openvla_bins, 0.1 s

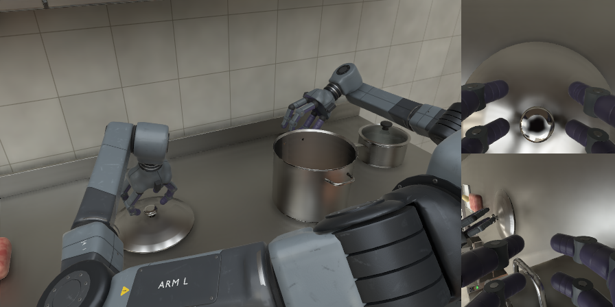R 207 -76 1186, -72 69 -4, 52 58 63, 25, tips 22 -22 176, 22 22 176, -22 22 176, -22 -23 176. L -240 133 1010, -22 61 76, 81 -31 49, 59, tips 22 39 176, 22 -39 176, -22 -40 176, -22 39 176. Camera 699, -2 -86 -50

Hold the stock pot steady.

128 128 128 128 128 128 43 128 128 128 128 128 128 128 128 128 128 128 128 128 131 130 128 128 128 84 128 132 129 128 122 130 128 122 130 128 134 130
